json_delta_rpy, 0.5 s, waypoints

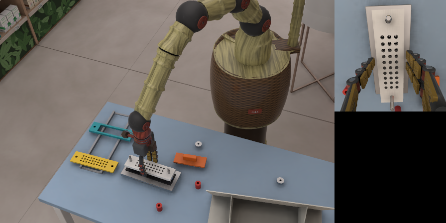R 477 -481 71, -1 0 -100, -91 41 1, 68. Base. Camera 1523 -297 1489, -69 -5 -72, 1 100 -8

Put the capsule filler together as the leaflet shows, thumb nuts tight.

{"arm": {"position": {"x": -8.6, "y": -26.0, "z": 26.0}, "rotation": {"roll": 0.0, "pitch": 0.1, "yaw": 0.5}, "grip": 0.56}, "base": {"forward": 0.0, "left": 0.1, "turn_left": 0.0}}
